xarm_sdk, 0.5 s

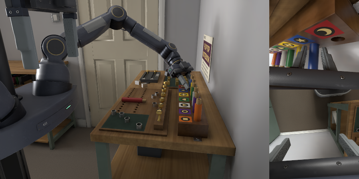R 377 -251 1091, 0 0 -100, 0 100 0, 110. L 653 316 866, 50 -59 -64, 77 64 0, 32. Base. Camera 589 -552 1136, -21 92 -32, 98 21 -3
right.set_servo_cartesian([376.7, -251.4, 1091.1, -179.9, -0.1, 179.9])
right.set_gripper_position(850)
left.set_servo_cartesian([653.2, 315.6, 866.1, 179.7, 50.2, 129.8])
left.set_gripper_position(244)
base.move(0.0, 0.0, 0.0)

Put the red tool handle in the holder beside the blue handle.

right.set_servo_cartesian([376.6, -251.2, 1091.3, -179.9, -0.2, 179.9])
left.set_servo_cartesian([632.4, 330.6, 886.8, 181.7, 47.0, 132.7])
left.set_gripper_position(251)
